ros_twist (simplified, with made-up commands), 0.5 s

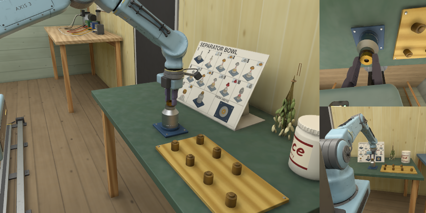R 713 -10 105, 0 0 -100, 13 -99 0, 28. Base. Camera 287 -787 449, 40 83 -38, 90 -43 0

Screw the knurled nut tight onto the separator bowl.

twist: {linear: {x: -0.003, y: -0.002, z: 0.000}, angular: {x: 0.00, y: 0.00, z: -0.31}}
gripper: {position: 0.020}
cmd_vel: {linear: {x: 0.000, y: 0.000}, angular: {z: 0.000}}
